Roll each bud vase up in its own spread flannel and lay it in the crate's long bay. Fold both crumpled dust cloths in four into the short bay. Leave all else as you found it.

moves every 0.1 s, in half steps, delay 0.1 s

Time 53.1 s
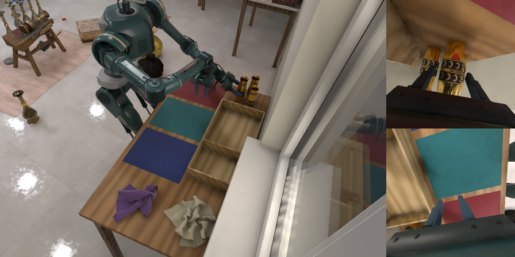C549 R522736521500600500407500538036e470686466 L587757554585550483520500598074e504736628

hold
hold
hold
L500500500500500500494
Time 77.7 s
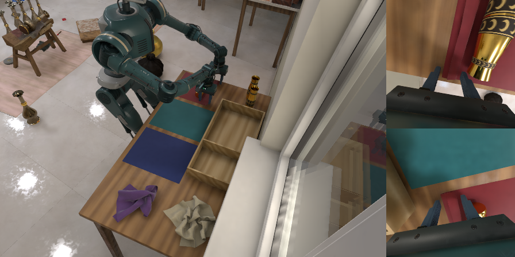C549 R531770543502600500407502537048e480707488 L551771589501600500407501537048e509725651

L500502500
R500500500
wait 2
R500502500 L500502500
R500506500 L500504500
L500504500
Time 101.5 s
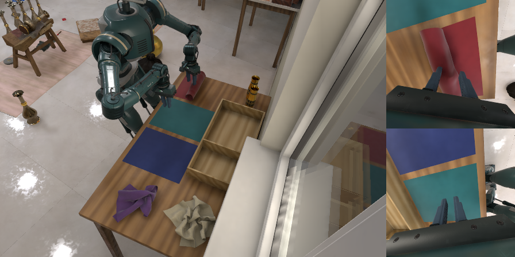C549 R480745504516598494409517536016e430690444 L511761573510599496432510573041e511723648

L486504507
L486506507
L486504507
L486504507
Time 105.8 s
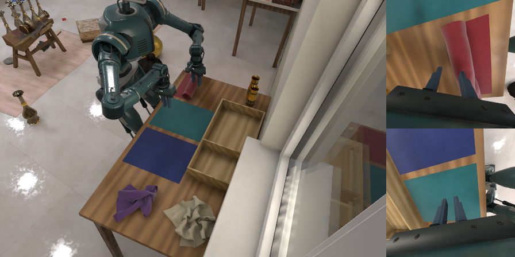C549 R480745504516598494409518536016e430690444 L519759570509600496432509573041e514719645

L486504507
L483504508
L486506507
L486506507
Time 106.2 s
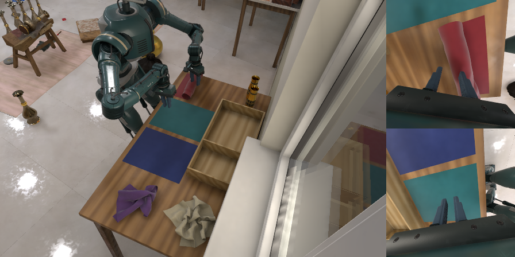C549 R480745504516598494409517536016e430690444 L516759571509599496432509573041e514720646

L485506508
L485506508
L486504507
L486504507
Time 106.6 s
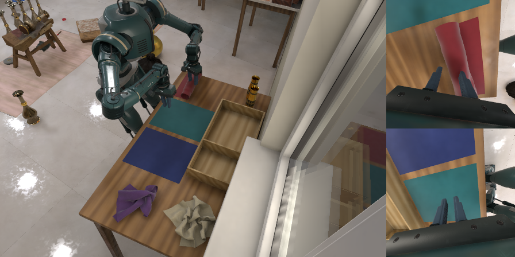C549 R480745504516598494409517536016e430690444 L513759572509600496432509573041e513720647

L486504507
L486504507
L486506507
L485506508
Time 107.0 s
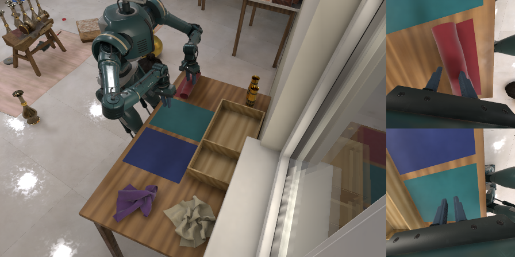C549 R480745504516598494409517536016e430690444 L510760573509600496432509573041e512721648

L485506508
L488506507
L488504505
L488504507
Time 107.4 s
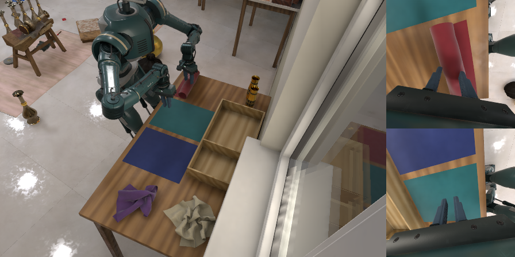C549 R480745504516598494409517536016e430690444 L507760575509600496432509573041e511722649

L486502507
L486500507
L486500505
L486500505
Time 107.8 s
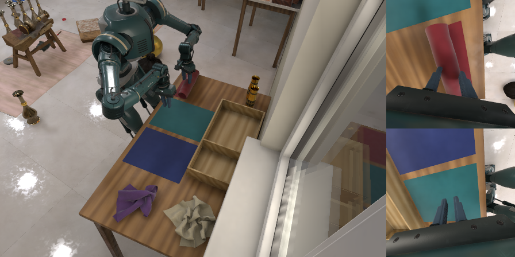C549 R480745504516598494409517536016e430690444 L504761576509600496432509573041e510723650

L486500507
L486502507
L486504507
L486502507
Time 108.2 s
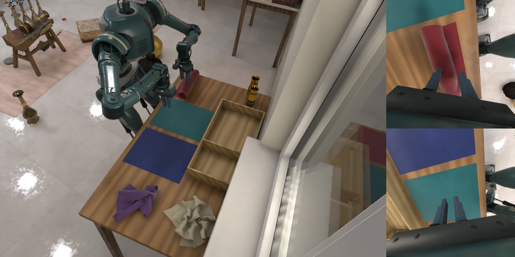C549 R480745504516598494409517536016e430690444 L501761577509599496432509573041e510724651

L486504507
L486504507500500500500
L484504506
L484504506
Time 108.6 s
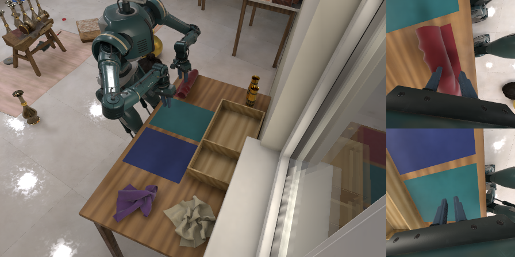C549 R480745504516598494409518536016e430690444 L498761579510599496432510573041e509724651

L486504507
L486504507
L486504507
L486504507
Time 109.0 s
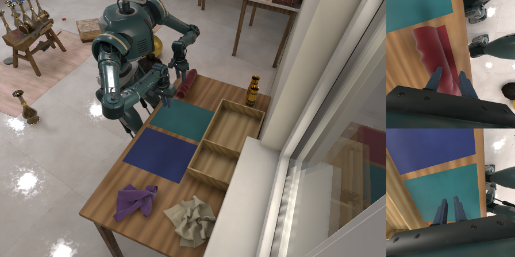C549 R480745504516598494409517536016e430690444 L495761580510599496432510573041e508725652

L486504507
L486504507
L488504505
hold
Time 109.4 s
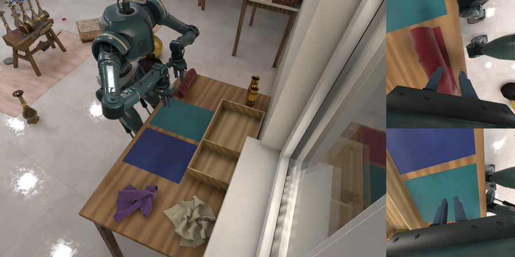C549 R480745504516598494409517536016e430690444 L492762581510599496432510573041e507726652

hold
hold
hold
L500494500
L502486501
